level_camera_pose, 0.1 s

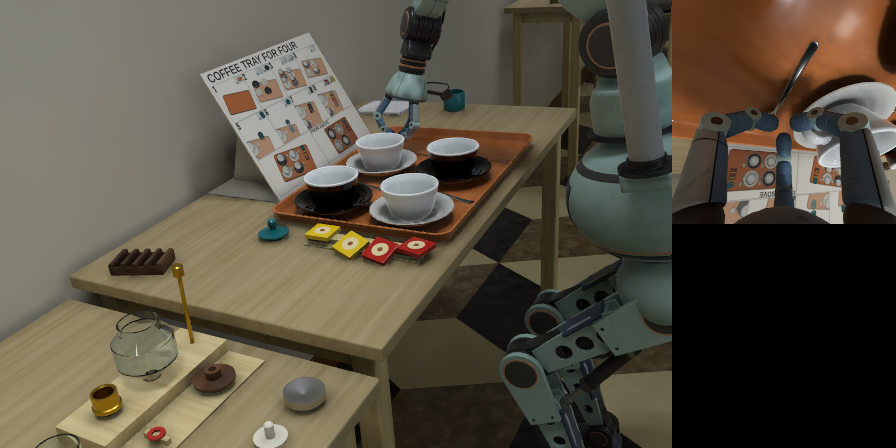R 88 501 1542, -28 95 -12, -52 -25 -82, 15, tips 0 -15 133, 14 8 133, -14 8 133. Base. Camera 1305, -4 41 91, 99 11 0
R522625636472595488448475418015t500500500i500500500m500500500 B500500500

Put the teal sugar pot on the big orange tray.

R522618636472595488447475419016
